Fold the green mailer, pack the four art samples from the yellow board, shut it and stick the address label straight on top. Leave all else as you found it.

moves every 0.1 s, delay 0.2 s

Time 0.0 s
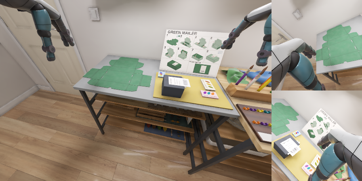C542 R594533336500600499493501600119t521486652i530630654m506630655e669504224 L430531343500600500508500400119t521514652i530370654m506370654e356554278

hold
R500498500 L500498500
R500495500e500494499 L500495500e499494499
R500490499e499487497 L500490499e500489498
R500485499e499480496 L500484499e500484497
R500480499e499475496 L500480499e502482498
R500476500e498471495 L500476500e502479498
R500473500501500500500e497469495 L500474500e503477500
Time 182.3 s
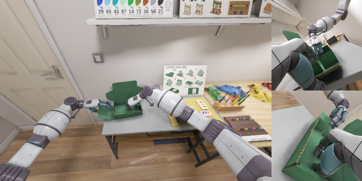C542 R492675383491597522402495482020t520538652i530580654m506577653e601619302 L440664374560579512422561486072t521492653i530398655m506400655e374626259

Rt500496501i500501501m500502500 L522482506500500498500t500485500i500506500m500505499
R504516501t500492502i500503502m500503501 L522482506500500497500t501483499i500508499m500505499
R504517501t500490502i500504502 L524485506501500494500
R504518501t500490503i500505502m500502501 L524488506501500493500t500502500i500496500m500496501
R504519501t500490503i500506502 L525492506501500492500t500506501
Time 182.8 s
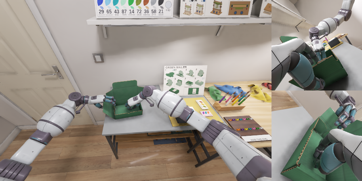C542 R491676383488597521402492482005t522549649i529573652m506577653e601620302 L451655376561579512423562486053t522479653i530406654m506405654e376626262

Rt500489503m500502500 L522494506501500493500t500504500
R504519501500500498500 L504499503
Ri501507503 L485500499t501489500e492498494
L470500496t501486500e486494491
Rt500489504 L464500495500500500500t501486500e484492490
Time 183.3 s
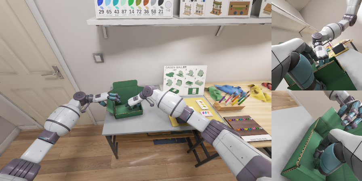C542 R491676383488597521402492482008t521548650i529572651m506580654e601620302 L457651377568572513429569487073t521494653i530401655m506401655e379629262

L460500495500500502500t501490500e483490490
L459501495499500503500t500494500e481488491
Rt500489503 L457500495498500504500
Ri500508503 L459501494498500505500t500503500
L473501497t500505500
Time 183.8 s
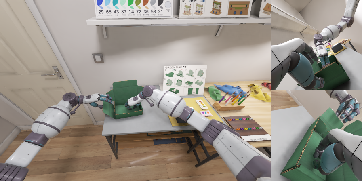C542 R491676383489597522402493482008t522548650i529572652m506580654e601620302 L438650374566574514427567486057t522478653i530401655m506401655e370624257

L489501500
hold
hold
hold
hold
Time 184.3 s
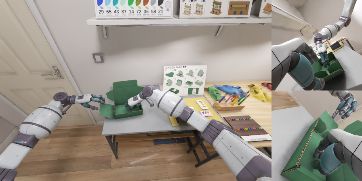C542 R491676383489597522402493482008t521547650i529571652m506580654e601620302 L429649372563576513425565486061t522483653i530401655m506401655e367622255

hold
L499503504
hold
L500503504
hold
hold
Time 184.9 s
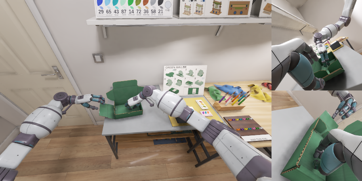C542 R491676383489597522402493481008t521547650i529571652m506580654e601620302 L429650372563576513425564486061t522483653i530401655m506401655e367622256

hold
L482507497498500507500t500499500m500501500
L465513493497500514500t500494500i500503500m500502500
L457515491496500517500t500498500i500501500e474475492
L464518492496500515500t500496500i500503500e479479494
L475520495497500510500t500501500m500501500
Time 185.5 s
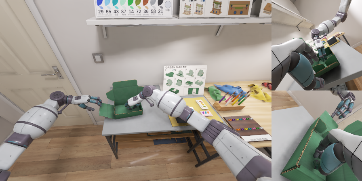C542 R491676383488597522402492481008t521547650i529571652m506580654e601620302 L418654369551585510416552484056t522479653i530402655m506403655e361616254

L487523498498500505500
L498523501
L507520504
L516516506
L522512507500500500500
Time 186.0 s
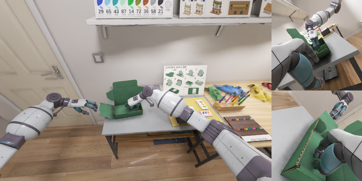C542 R491676383489597522402493482008t521547650i529571652m506580654e601620302 L412664367543590508412544482056t522480653i530404655m506403655e360615253

L525501507501500497500
L526491507501500495500
L526483508501500493500e506504503
L527481508501500493500
L527484508502500492500
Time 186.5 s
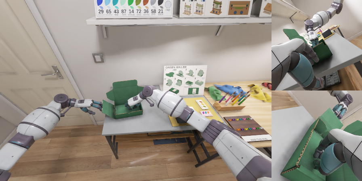C542 R491676383489597522402493481008t521547650i529571652m506580654e601620302 L424662370548587509415549483056t522480653i530404655m506404655e364619255

L528490507501500492500m500500499
L528493508501500492500
L529494509501500492500t500501500i500499500m500496500
L530498508502500492500m500491501
L529502508502500492500m500490502e516513504
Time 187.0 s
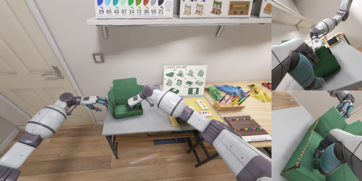C542 R492676383489597522402493482009t521547650i529571652m506580654e601620302 L438655373559580511422561484053t522480653i530404655m506410653e371624257

L528506507502500493500t500501500i500499500m500490501
L527508508501500494500m500492501
L527511508m500492501
L528514509499500501500t500497500i500499501m500498501
L523513509498500508500t500496500i500501501
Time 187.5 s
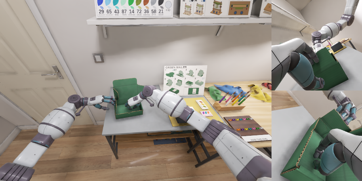C542 R492676383489597522402493482009t521547650i529571652m506580654e601620302 L452656375568572514430570486057t521481653i530407654m506401654e379630260

R503519500 L518511508497500513500t501488498i500507499m500505499
L510508506497500517500t501477496i500515497m500509498
L506507504497500518500t503466491i499523494m500514497
L503505503498500512500t502474494i500516496m500509498
Lt501482496i500509499m500506500
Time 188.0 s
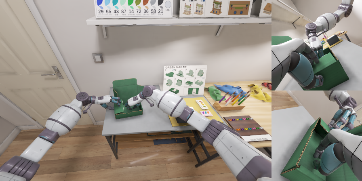C542 R491676383489597522402493482009t521547650i529571652m506580654e601620302 L458661377554584510418555484041t522471652i530414653m506406653e379628264

Lt500491498i500498501m500501501e499497502
Lt500497500i500494503m500498502
Lt499501501i500491503m500496502
Lt499502501m500496501
hold
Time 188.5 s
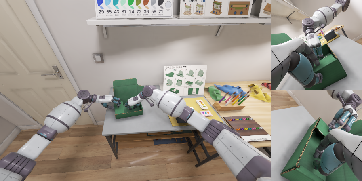C542 R491676383489597522402493482009t521547650i529571652m506580654e601620302 L458661378547587510414548483032t522468652i530418654m506412654e376624267

Lt499501500
L502504503t500501500i500498500m500499500
Lt500501500m500499500
Lt500501500i500498500
Lm500499500
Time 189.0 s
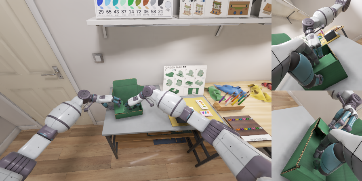C542 R491676383489597522402493482009t521547650i529571652m506580654e601620302 L459661378548587510414549483040t522472653i530414654m506409654e377624267

Lt500501500
Li500499500
hold
hold
L501503500505500501500
L501503499511500503500
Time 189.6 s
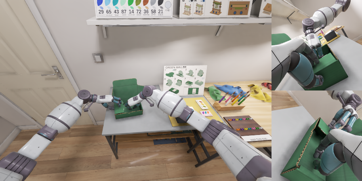C542 R491676383489597522402493482009t521547650i529571652m506580654e601620302 L459661378548587510414549483043t522473653i530412654m506408654e377624267

L501503497514500503500
L500503498513500503500
L500503500508500502500
L501503502503500502500
L503504504498498507500t499500500
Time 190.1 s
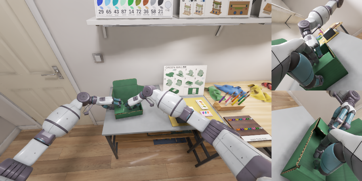C542 R491676383489597522402493482009t521547650i529571652m506580654e601620302 L459661377544586526412547492044t522474653i529411655m506408654e375626260

L504506505494497513500i500499500m500501500
L504508505491497517500m500503500
L504511505490497518500m500501500
L503513505490497518500m500504500
L502514505491498517500t501496500i500503500m500501500
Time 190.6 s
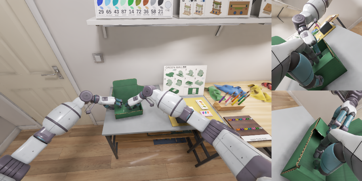C542 R491676383489597522402493481009t521547650i529571652m506580654e601620302 L460664378527594521406530486043t521474653i530410655m506410654e373620267

L500513505492498515500t501494500i500504500
L499510504493499513500t501494499i500504499
L499508503495499510500t500495499i500504499m500501500
L499507503496499508500i500504500m500502500
L499508503497499507500t500498500i500503500
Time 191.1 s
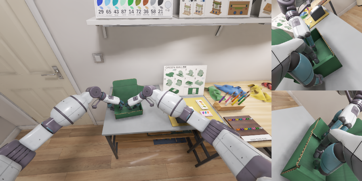C542 R491676383489597522402493482009t521547650i529571652m506580654e601620302 L459669378501600508402502481036t522468653i530413654m506411654e375615277

L499507503497500507500
L499507503497500505500t500498500i500503500m500502500
L499506503498500503500
L500505502499500502500t500498500i500503500
Lt500498500i500503500m500502500
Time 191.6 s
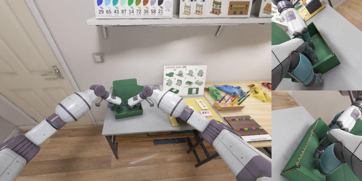C542 R491676383488597522402492482009t521547650i529571652m506580654e601620302 L458671378490599504403491480030t522465652i530415654m506414654e377614281

Lt500498500
L500502502t500498500i500503500m500502500
Lt500497499i500504499
L499503502t500495499i500505499m500502500
Lt500494499i500505499m500503500
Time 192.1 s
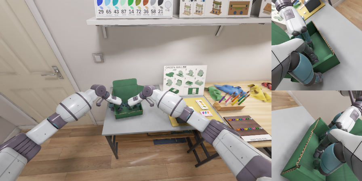C542 R491676383489597522402493482009t521547650i529571652m506580654e601620302 L458671378489599503403490480026t522464653i530417655m506416654e378614281

L500503503499500500500t500494499i500506499
L500504502t500493498i500507498m500503499
L499504502t500492498i500508498m500503499
Lt501490498m500503499
Lt501490498i500508498m500503499
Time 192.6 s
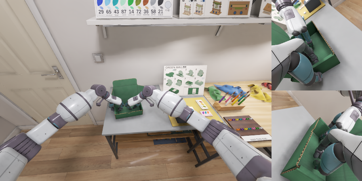C542 R491676383489597522402493482009t521547650i529571652m506580654e601620302 L458671378489599503403490480023t522462652i530419654m506418654e378614281

L499504502t501489497i500509498
L499505502
L499505502t501487497i500510498m500504499
L498505502
Lt501486496i500511497m500505499
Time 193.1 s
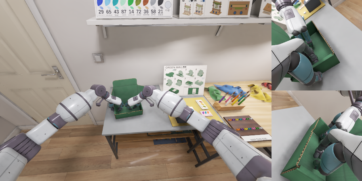C542 R491676384488597522402492482009t521547650i529571652m506580654e601620302 L458671378489599503403490480021t522461652i530419655m506419654e378614281

hold
L498506502t501484495i500513496m500506498
hold
Lt501483495i499514496
Lt501482494m500506498
hold
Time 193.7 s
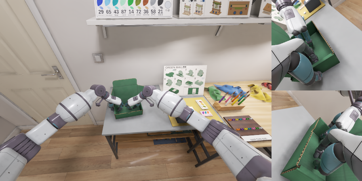C542 R491676384488597522402492482009t521547650i529571652m506580654e601620302 L457672378489599503403490480020t522460652i530420654m506419654e377614281

L498506502t502481494i500515496m500507498
Lt502480493i500515495
Lt502479493i500516495m500507498
Lt502478493i500516495
hold
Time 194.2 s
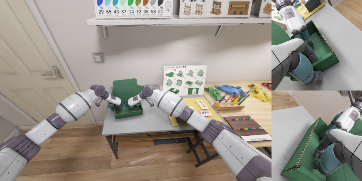C542 R491676384489597522402493482009t521547650i529571652m506580654e601620302 L457672378489599503403490480013t522457651i530424653m506423653e377614281

Lt502479492i499513495m500505498
Lt502479492i499512496m500504499
Lt502478492i499513496
L503503502t502477491i500513495m501504498
Lt503474490i500515495m501506498
L502503503t503473489i500516494
Lt503472489m500506498
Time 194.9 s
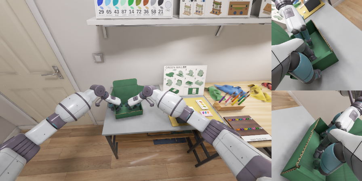C542 R491676384489597522402493482009t521547650i529571652m506580654e601620302 L456672378488599503403489480004t522453651i529429653m506428652e377614281

L502503502t503472488i500517493m500507497
L502502502t503471487
Lt504470487i499518492
L502502502
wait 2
R503517500t500491503m500499501
R503506500t500495502i501507502m500497500 Lt504470486i501519492m500508496
R503494499t501502501i501502501m500493499
R502480496500499501500t503514496i500493498m500490497
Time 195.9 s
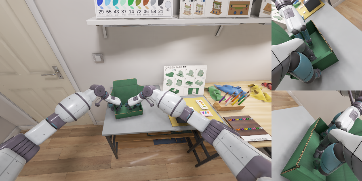C542 R492676383489597521402493482010t521546651i529573652m506579654e601619301 L456672378489599503403489480003t522453651i529429653m506428652e377614280

R501466493501499503500t504525490i500484494m500489496
R501461485502498506500t503526488i500483493m500490496
R500463478502497508500t498488505i500507503m500503503 L500502498
R491473472502496510500t499489506i500504503m500502504
R481484470502495510500t499491505m500502504
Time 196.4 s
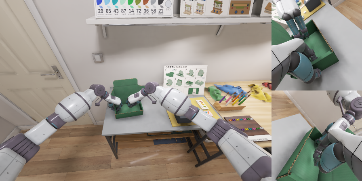C542 R492660377482595524403487479000t522556648i530570652m506567651e608617298 L457671378489599503403490480003t522452651i531429653m506428652e377613280

R470496467503495511500t500500502i500499501m500497501
R464502467503496511500t500505500i500496500m500495500
R463505470502496510500t500505500i500496500 Lm501510496
R464505477502496508500i500495500m500497500e486515493
R469507490501498505500i500496500
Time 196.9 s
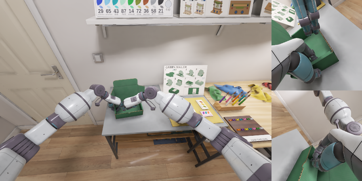C542 R477655362464589527409472471000t521550653i530570654m506566655e607625291 L457671378489599503403490480003t522452651i531429653m506428652e377613280

R472508501500499503500i500495500
R475509508t501508497i500496498m500497498
R476508510t502517494i499490496m500494497
R485506507t502520492i499489495m500494497
Rt502515494i499491496m500496498
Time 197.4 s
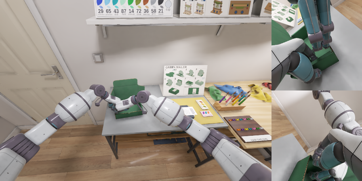C542 R463657362459587526411467469000t521553653i530567654m506563654e597628294 L457671378489599503403490480003t522452651i531429653m506428653e377613280

Rt501506498i500496499m500499500
Rt501500500i501500500m500501501
hold
Rt500500499
R499501500t500501499 Lt503471487m500510495
hold
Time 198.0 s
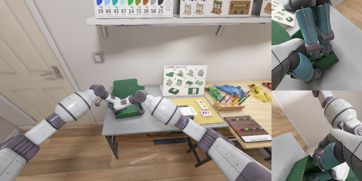C542 R461658363459587527411467469000t521553653i531568655m505563654e596629294 L457672378489599503403490480003t522452651i531429653m506428653e377614280

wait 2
R500502500t500502500
R500505500
R500507500i499498500
R500508500t501503500m501499500
R500509500i499498499 Lt504471487m501511494
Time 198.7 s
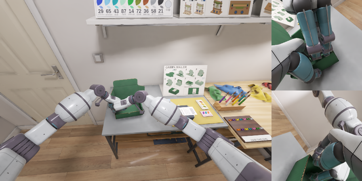C542 R461659363458587527411467469000t521553653i530568655m505563654e595629294 L457672378489599503403490480003t522452651i531429653m506428652e377614280

R500512500i500498499
R500514500m500499499
R500516501
R500518501
R501520501t501505498i500496499m500498499
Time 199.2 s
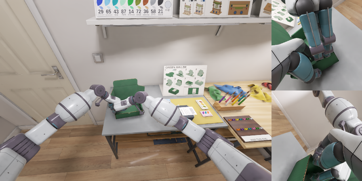C542 R461660363457586527411466469000t521553653i530568654m506563654e595630294 L456672378489599503403490480003t522452651i531429653m506428652e377614281

R501521501
hold
hold
hold
R501512501
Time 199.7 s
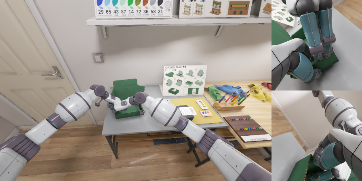C542 R461660364456586527412465469000t521554653i529568654m506563654e595630294 L456672378489599503403490480003t522452651i531429653m506428652e377614281

R502503500
R509495498m500499500
R518487495t501505498i500494498m500499499
R532480492500501498500t501506498m500498499
R541478492498503498500t501507498i500494498
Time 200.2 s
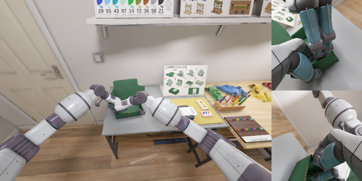C542 R465658361458587526411467469000t521554652i530569655m506563654e599629292 L457671377489599503403490480003t523452651i531429654m506428652e377614279

R540485494495507496500t501503499i500496499m500500499 L502501501500503500500
R534492499492511494500t500499500i500498499m500502500 L504501503500505500500
R530495502490513493500t500492501i500503500m500507501 L505502504500507500500
R529496504489514493500t500495501i500499500m500504501 L505502504499507500500
R529497504489514492500t500493500i500503500m500505500 L505502503499507501500
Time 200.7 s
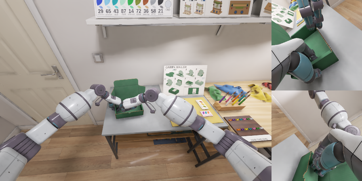C542 R483650360469592524405472485000t521552653i530568654m506565654e614622288 L458671378489599504402490485003t523452651i531429654m506428652e378613282

R529497504490514492500t500498500i500501500m500502500 L506501502500506501500t503478491i498515494m500509495
R529496504490514492500t500495500i500505500m500505500 L504502501500504500500t501492498i499505499m500503499
R530496504489515492500t500498500i500502500m500502500 L501502501t500501500i501500500m500499500
R529496504490515493500t501495500i500504500m500504500 Li501499500
R530497504492515494500t501499500i500501500m500501500 L500500500m500499500
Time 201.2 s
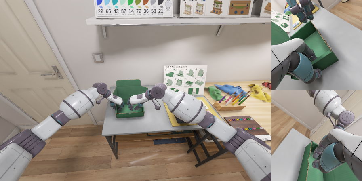C542 R499648362487598511402485513007t521544653i530572654m506572654e621616288 L460671380490599505401490494006t523454652i530428654m506428653e381613285

R532497505494516495500t500496500i500504500m500504500 L500489497t500500499i500499500m500499500
R533496505495517496500t500498500i500501500m500502500 L500477495t500502500i500497500m500497500
R534495505497518498500t500495500i500505500m500505500 L500469494t500504500i500496500m500496500
R535496504499519499500t500498500i500501500m500501500 L500469492t500502500i500498499m500499500
R536496505500519499500t500496500i500504500m500504500 L496468488t500502500i500501500
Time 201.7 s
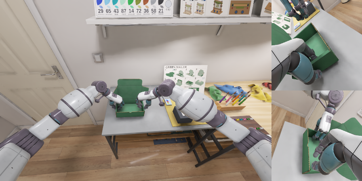C542 R516646364496600503410495542015t521540653i530575654m506576654e630611284 L460664378490599505401490494012t523456651i531424654m506424653e379611284

R535495505500519499500t500499500i500501500m500501500 L492466485t499503502i499499501m500498502
R535495506500519499500t500495500i500505500m500505500 L485465482499498499500t499501502i499501501m500501502
R535497505500519499500t500499500i500502500m500501500 L480465482499496498500t499501501i499500500m500498501
R536497505501520499500t500495500i500505500m500504500 L474467487499493496500t501486496i499510497m500505498
R536498505501520499500t500499500i500501500m500501500 L470468494499489493500t500498500i500502500m500502500e473485479
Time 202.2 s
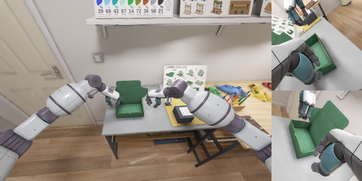C542 R534643367498600504429496570025t521535653i530581654m506581654e640607274 L455646371490599505401491491015t522459653i530424655m506424654e369605280

R535499506500519500500t500495500i500504500m500505500 L467469500499486491500t499498501i500502501m500504501
R535499506500519500500t500493500i500506500m500507500 L466470502499485491500t499503502i500500502
R535500506500519499500t500490500i500510500m500510500 L467471503499485491500t499498500i500504500m500504500
R536500506500519499500t500489500i500511500m500511500 L469472503499486492500t500496500i500506500m500505500
R536500506500519499500t500489500i500512500m500511500 L480482502499491494500t500496500i500506500m500505500
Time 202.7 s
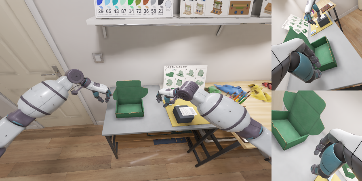C542 R553642370500600504457496590040t521528653i530588654m506588654e647604265 L439630370503600503405504469006t521455653i530429655m506428655e357598268

R536500505500520499500t500488500i500511500m500511500 L492493500500496498500t500497500i500505500m500505500
R536500506500520499500t501488500i500511500m500511500 L499501500500499500500t500496500m500504500
R536500507500519499500i500508500m500508500 L500501501t501492498i500506498m500503499
R536500507500519499500 Lt502479492i499515494m500506496
R536500506500519499500t500498500 Lt503475489i499518492m500508495
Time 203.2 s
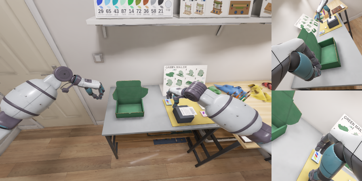C542 R571642373501600504490496599073t521511653i530605655m505605654e650602259 L434625370508600503408509461000t521450653i530435655m506435655e353597265

R536500506500520499500 Lt502484494i499513495m500505498
R536499506500520499500 Lt502493497i499508497m500501500
R535500506500519499500 Lt501500500i499502499m500498502
R535500506500519500500 Lt500501500i500502499m500498501
R536500506500519500500 Li501501500
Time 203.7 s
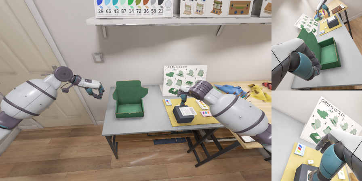C542 R590641376503600504525496597077t521509653i530606654m505606654e651602257 L434625370508600503408509461000t521448652i530435655m506437653e353597265

R536499506499519499500e499499503 Lt500500499
R536499507499520499500e499500505
R536499507500520499500
R536501506500520500500 Lt501493498i499505498m500502499
R536499506500519500500 Lt503479492i498514493m501506497
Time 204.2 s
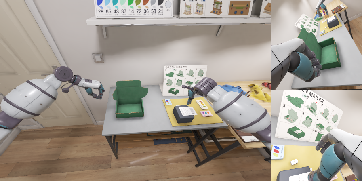C542 R608641379503600502556496583077t521509653i530607654m505606654e651603257 L434625370508600503408508461000t520450652i531435655m506436654e353597265

R537500507500519500500 Lt504474489i498517492m501508496
R536502507499519499500 Lt503483493i499512495m500504498
R535504507499520500500 Lt502491496i500507497m500501499
R536503507500520500500 Lt501499499i500502499m500499500
R536505507500519500500e494502510 Lt501503500i500499500m500498501
